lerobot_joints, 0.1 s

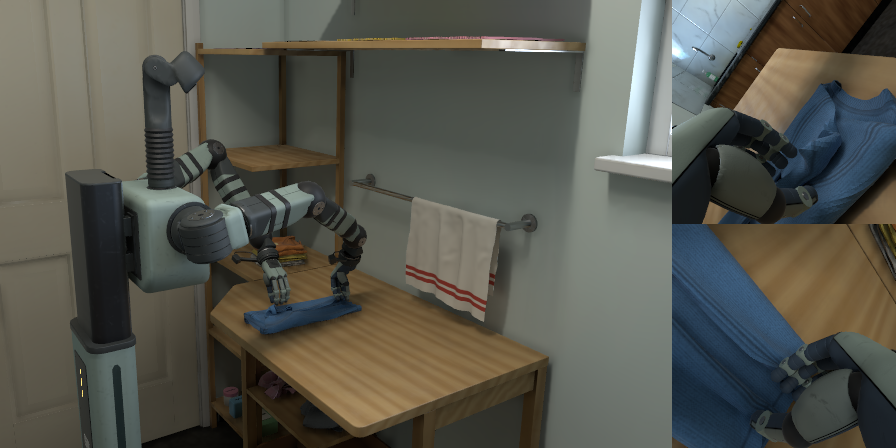R joints 103 -8 24 53 4 -45 -78, 582 -5 32, 0 -30 -96, 4 95 -30, 29, tips 12 19 104, 17 60 105, 3 60 105, -11 60 102. L joints 115 27 25 115 -15 -16 -102, 381 42 49, -3 -23 -97, 9 97 -23, 28, tips 12 -19 104, 18 -60 105, 3 -60 105, -11 -61 102. Torso joints 670. Base. Camera -462 -1492 726, 55 80 -25, 83 -56 1
{"right_j1.pos": 103.1, "right_j2.pos": -8.1, "right_j3.pos": 24.4, "right_j4.pos": 52.7, "right_j5.pos": 4.1, "right_j6.pos": -44.9, "right_j7.pos": -78.5, "right_grip.pos": 36, "right_thumb_x.pos": 12.3, "right_thumb_y.pos": 18.8, "right_thumb_z.pos": 104.3, "right_index_x.pos": 17.3, "right_index_y.pos": 60.2, "right_index_z.pos": 105.4, "right_middle_x.pos": 3.1, "right_middle_y.pos": 59.8, "right_middle_z.pos": 105.1, "right_ring_x.pos": -10.6, "right_ring_y.pos": 60.2, "right_ring_z.pos": 101.9, "left_j1.pos": 115.0, "left_j2.pos": 26.7, "left_j3.pos": 24.5, "left_j4.pos": 115.1, "left_j5.pos": -15.4, "left_j6.pos": -16.3, "left_j7.pos": -101.9, "left_grip.pos": 35, "left_thumb_x.pos": 12.4, "left_thumb_y.pos": -19.1, "left_thumb_z.pos": 104.4, "left_index_x.pos": 17.6, "left_index_y.pos": -60.0, "left_index_z.pos": 105.2, "left_middle_x.pos": 3.2, "left_middle_y.pos": -60.2, "left_middle_z.pos": 105.3, "left_ring_x.pos": -10.6, "left_ring_y.pos": -60.5, "left_ring_z.pos": 102.0, "t1.pos": 670.3, "forward.pos": 0.0, "left.pos": 0.0, "turn_left.pos": 0.0}

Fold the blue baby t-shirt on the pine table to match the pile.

{"right_j1.pos": 106.3, "right_j2.pos": -4.0, "right_j3.pos": 27.1, "right_j4.pos": 58.1, "right_j5.pos": 2.4, "right_j6.pos": -42.7, "right_j7.pos": -77.6, "right_grip.pos": 37, "right_thumb_x.pos": 12.4, "right_thumb_y.pos": 17.8, "right_thumb_z.pos": 104.3, "right_index_x.pos": 17.3, "right_index_y.pos": 61.0, "right_index_z.pos": 105.4, "right_middle_x.pos": 3.1, "right_middle_y.pos": 60.4, "right_middle_z.pos": 105.1, "right_ring_x.pos": -10.6, "right_ring_y.pos": 60.8, "right_ring_z.pos": 101.9, "left_j1.pos": 120.8, "left_j2.pos": 27.6, "left_j3.pos": 24.1, "left_j4.pos": 120.4, "left_j5.pos": -11.2, "left_j6.pos": -11.3, "left_j7.pos": -97.3, "left_grip.pos": 38, "left_thumb_x.pos": 12.5, "left_thumb_y.pos": -17.9, "left_thumb_z.pos": 104.3, "left_index_x.pos": 17.6, "left_index_y.pos": -60.8, "left_index_z.pos": 105.2, "left_middle_x.pos": 3.2, "left_middle_y.pos": -61.0, "left_middle_z.pos": 105.3, "left_ring_x.pos": -10.6, "left_ring_y.pos": -61.3, "left_ring_z.pos": 101.9, "t1.pos": 670.7, "forward.pos": 0.0, "left.pos": 0.0, "turn_left.pos": 0.0}
